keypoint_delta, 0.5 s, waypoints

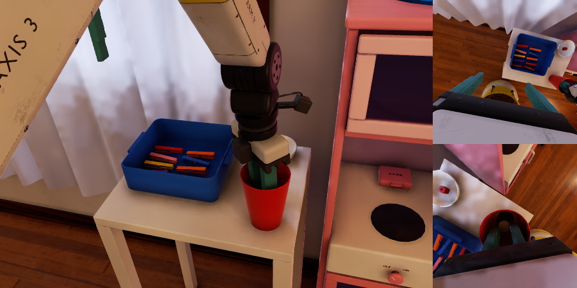R 48 504 529, 6 100 3, 46 0 -89, 26. L -284 254 662, 0 100 0, 95 0 -30, 110. Camera 581, -5 59 81, 100 8 0

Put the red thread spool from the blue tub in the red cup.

R501509500494500510505500489 L500500500
